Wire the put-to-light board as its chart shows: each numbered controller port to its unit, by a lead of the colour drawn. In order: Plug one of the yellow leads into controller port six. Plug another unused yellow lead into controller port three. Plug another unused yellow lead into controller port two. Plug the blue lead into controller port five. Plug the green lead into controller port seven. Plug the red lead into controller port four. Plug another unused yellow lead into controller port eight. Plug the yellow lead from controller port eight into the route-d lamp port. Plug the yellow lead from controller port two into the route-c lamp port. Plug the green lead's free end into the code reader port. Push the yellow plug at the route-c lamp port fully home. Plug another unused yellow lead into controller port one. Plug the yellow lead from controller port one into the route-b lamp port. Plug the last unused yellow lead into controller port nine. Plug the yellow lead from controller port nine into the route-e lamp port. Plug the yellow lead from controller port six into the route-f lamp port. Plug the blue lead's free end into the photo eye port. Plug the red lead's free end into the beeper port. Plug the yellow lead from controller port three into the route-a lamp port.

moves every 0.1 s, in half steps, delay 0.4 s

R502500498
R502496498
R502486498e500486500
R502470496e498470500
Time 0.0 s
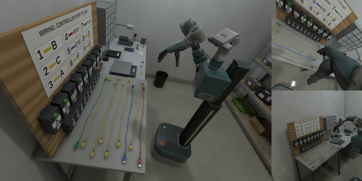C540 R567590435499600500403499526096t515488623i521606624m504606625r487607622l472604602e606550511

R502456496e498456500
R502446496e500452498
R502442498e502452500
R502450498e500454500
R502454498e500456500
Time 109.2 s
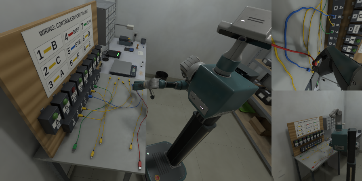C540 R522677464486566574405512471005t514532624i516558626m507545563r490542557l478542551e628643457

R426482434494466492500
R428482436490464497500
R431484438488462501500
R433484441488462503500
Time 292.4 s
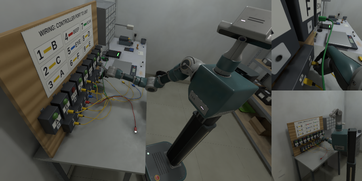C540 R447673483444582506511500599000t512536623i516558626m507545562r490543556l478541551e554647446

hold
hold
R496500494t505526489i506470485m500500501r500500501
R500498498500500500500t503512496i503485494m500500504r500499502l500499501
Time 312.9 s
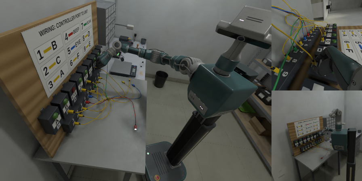C540 R445635468428569504493499400011t516528624i515565626m506544564r490542557l478541552e561604487

R593532545511504483500r500500502
R589542547511504483500m500500502r500500502
R587550545511508485500m500500502r500500502l501500501e562534497
R584556544509512489500m500500502e572538492
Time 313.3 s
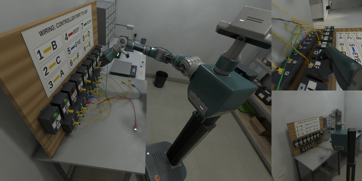C540 R459629471431572508491502400016t516525624i515569625m506544569r490541563l478540557e573607489

R582560542506520498500m500500502r500499501e583550482
R578562542502526506500m500500502e590560469
R568562538499530512500
R560560533497534516500
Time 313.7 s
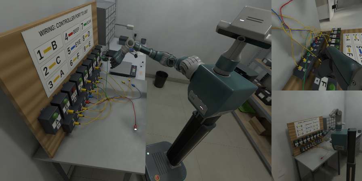C540 R477639481439578516488511401015t515526624i515568625m507543572r490541565l479539559e587615489

R550564527497534518500
R541568522495534518500
R533576518495532516500
R527578515497530512500
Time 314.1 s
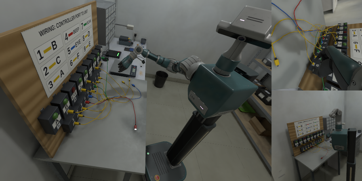C540 R492651490440575528469510405015t515526624i515568625m507543574r490540566l479539559e605628481

R521574511498526508500
R514562507498520506500
R508546502500512504500
R504530500500508502500
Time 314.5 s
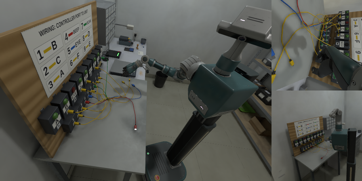C540 R500666496439569540447502415015t515526624i515568625m507543574r490540566l479539559e616640468

R500518498
R500512498
hold
R500502498500502500500
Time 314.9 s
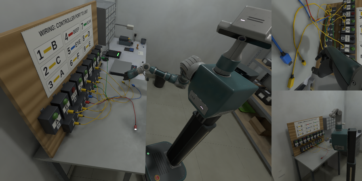C540 R503678497442567547437499422015t515526624i515568625m507543574r490540566l479539559e618645461

hold
hold
hold
hold
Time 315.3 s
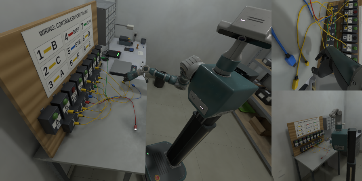C540 R503680497443567547436499423015t515526624i515568625m507543574r490540566l479539559e618645460

R500500498
R498500498
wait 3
R492510502502502500500
R484520509
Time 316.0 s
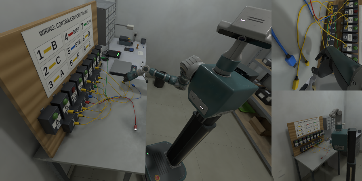C540 R503680497443567548435499424015t515526624i515568625m507543574r490540566l479539559e618645460

R479530511500504500500
R481532511
R488528507500504500500
R496522500
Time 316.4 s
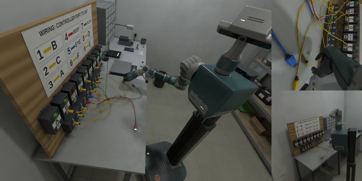C540 R501682498443566549435500424015t515526624i515568625m507543574r490540566l479539559e616646460

R500514498
R502510498
hold
R500502498
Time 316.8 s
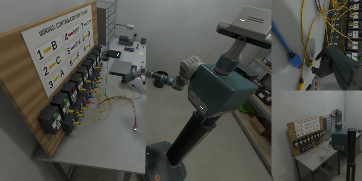C540 R498688500445567550433500426015t515526624i515568625m507543574r490540566l479539559e612648460

R500500498
hold
hold
Rt500503500i500496500
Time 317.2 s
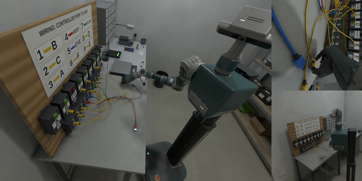C540 R498690500445567550433500426015t515526624i515568625m507543574r490540566l479539559e612648459

hold
Ri500496500
Rt500503500i500496500
Ri500496500
Rt500503500i500496500
Rt500503500i500495500
Ri501495500
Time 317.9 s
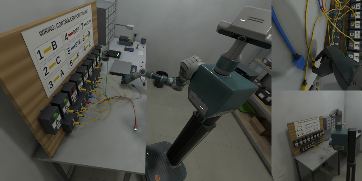C540 R498690500445567550433500426010t515528624i516564625m507543574r490540566l479539559e612648459

Rt500503500i501495500
Rt500501500i500498499
Rt501506498i501493497m500500499r500500499l500500499
Rt501511496i502489495m500500497r500500497l500500497
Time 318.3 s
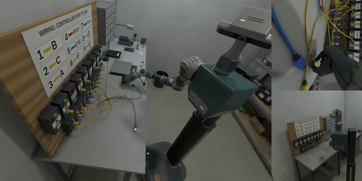C540 R498690500445567550433500426005t515532624i516559626m507543574r490540566l479539559e612648459

Rt501514496i502487496
Rt501513496i502488496m500500497r500500497
R500492498m500500497r500500497l501501498
R500478498m500500497l501501498
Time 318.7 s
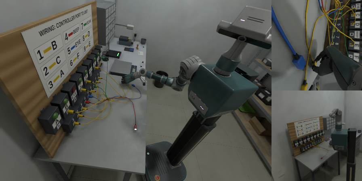C540 R498690500445567550433500426004t515532624i516558625m507543574r490540566l479539559e612648459

R498458498500498500500m500500497r500500497l501501498
R492440496500494500500m500500497r500500497l500500498
R484424495500488498500
R474414491500484496500m500500497r500501497l500500498
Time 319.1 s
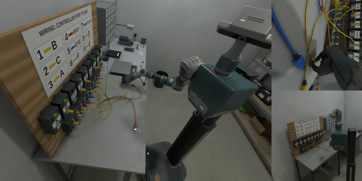C540 R498689500445567550433500426002t515533624i516557625m507544570r490540561l479540556e612648460

R467408490500480494500
R463406488500478494500
R461406490500478494500m500501498r500501499l500501499
R457408488498478494500
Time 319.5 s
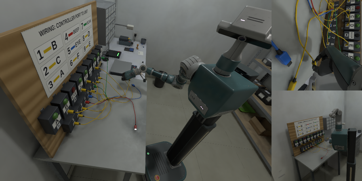C540 R496676500442567547437500422002t515533624i516557625m507544566r490540559l479540553e611642467

R451412487498476496500
R445420483498472498500t502512496r499502499
R437430479498468500500
R429438476498464504500
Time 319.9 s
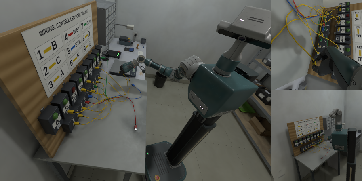C540 R488658498439570537449502414002t515533624i516557625m507544564r490541557l478541552e602633478

R423448474498464506500
R421462476498466506500
R425478482500474504500
R437496491500484502500
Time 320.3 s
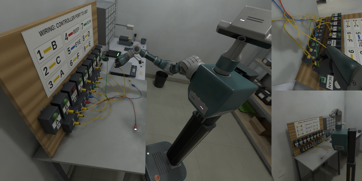C540 R476642494433571523468501405002t516533623i516557625m507545563r490543556l478542551e586623484

R454506496
R470508500
R482504499
R492502498
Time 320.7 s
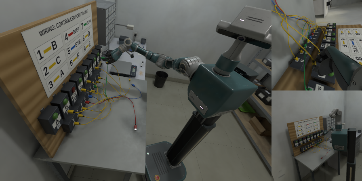C540 R459636489428569507489499401002t516533623i516557625m507545563r490543556l478542551e568613486

R496500498
R500500498
R502500498
hold
